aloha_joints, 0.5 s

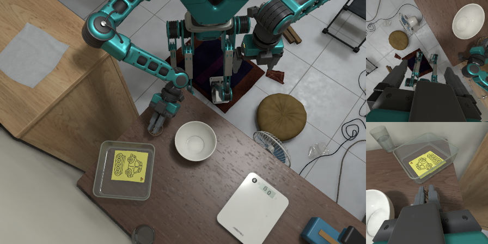R joints 102 37 -130 113 -144 87 -51, 523 -274 61, 65 -51 -56, -61 -79 0, 12. L joints 132 17 -108 82 -50 92 -121, 438 51 308, 0 0 -100, 0 -100 0, 94. Torso joints 92. Camera 850 -195 1024, -33 3 -94, 9 100 0
[2.302, 0.294, -1.893, 1.434, -0.876, 1.606, -2.104, 1.00, 1.785, 0.651, -2.263, 1.975, -2.515, 1.512, -0.895, 0.12, 0.092]

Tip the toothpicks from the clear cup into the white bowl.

[2.302, 0.294, -1.893, 1.434, -0.876, 1.606, -2.105, 1.00, 1.823, 0.673, -2.221, 1.969, -2.439, 1.509, -0.924, 0.21, 0.092]
